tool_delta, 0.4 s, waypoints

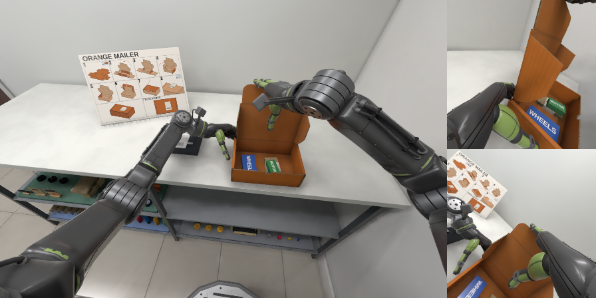R 123 303 433, -7 94 33, -18 -34 92, 96, tips 15 5 124, 26 147 93, 4 154 101, -17 144 99, -38 124 84. L 52 479 471, 63 59 -50, -62 0 -79, 96, tips 15 13 123, 22 -109 122, 3 -108 125, -13 -108 121, -28 -105 101. Base. Head 7 46. Camera 1337, 0 72 70, 100 0 0

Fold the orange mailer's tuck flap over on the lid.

R500498503502500500500t500501500i500499501m500500500r499508490l500500499 L500500500t500500501i499502502m500500500r500500500l500500500 B500500500
